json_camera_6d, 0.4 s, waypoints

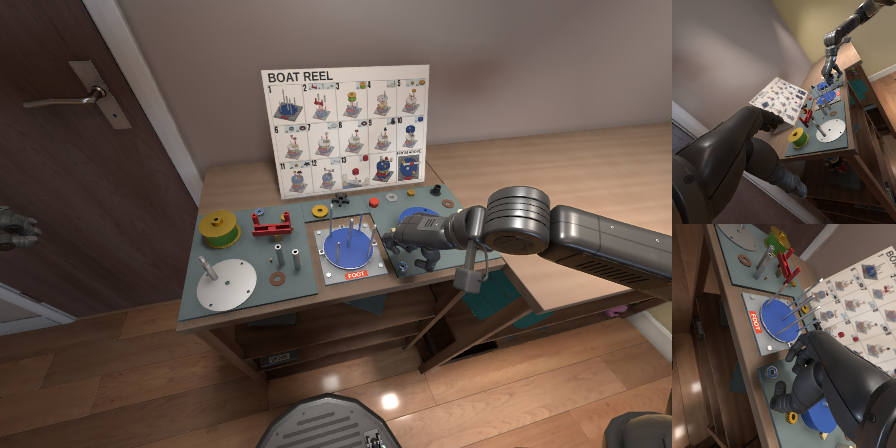R 146 73 505, 2 59 81, -81 -46 36, 20, tips 16 22 106, 17 70 107, 6 43 74, -10 40 66, -21 39 59. L -415 58 290, 36 34 87, -70 71 1, 96, tips 15 12 123, 21 -106 124, 4 -106 125, -13 -107 122, -28 -104 102. Base. Head -13 40. Camera 459, 4 -65 -76
{"right": {"position": [0.146, 0.073, 0.505], "rotation": [-0.580, 0.668, -0.466, -0.814, -0.458, 0.357], "gripper": 0.020, "thumb": [0.016, 0.022, 0.106], "index": [0.017, 0.070, 0.107], "middle": [0.006, 0.043, 0.074], "ring": [-0.010, 0.040, 0.066], "little": [-0.021, 0.039, 0.059]}, "left": {"position": [-0.415, 0.058, 0.290], "rotation": [0.614, 0.614, -0.497, -0.702, 0.712, 0.013], "gripper": 0.096, "thumb": [0.015, 0.012, 0.123], "index": [0.021, -0.106, 0.124], "middle": [0.004, -0.106, 0.125], "ring": [-0.013, -0.107, 0.122], "little": [-0.028, -0.104, 0.102]}, "base": [0.000, 0.000, 0.000], "head": [-0.227, 0.697]}

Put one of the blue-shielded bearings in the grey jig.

{"right": {"position": [0.146, 0.074, 0.507], "rotation": [-0.580, 0.669, -0.465, -0.814, -0.459, 0.356], "gripper": 0.014, "thumb": [0.017, 0.024, 0.105], "index": [0.017, 0.067, 0.107], "middle": [0.006, 0.043, 0.073], "ring": [-0.010, 0.040, 0.065], "little": [-0.021, 0.039, 0.059]}, "left": {"position": [-0.415, 0.058, 0.290], "rotation": [0.614, 0.614, -0.497, -0.702, 0.712, 0.013], "gripper": 0.096, "thumb": [0.015, 0.012, 0.123], "index": [0.021, -0.106, 0.124], "middle": [0.004, -0.106, 0.125], "ring": [-0.013, -0.107, 0.122], "little": [-0.028, -0.104, 0.102]}, "base": [0.000, 0.000, 0.000], "head": [-0.230, 0.697]}
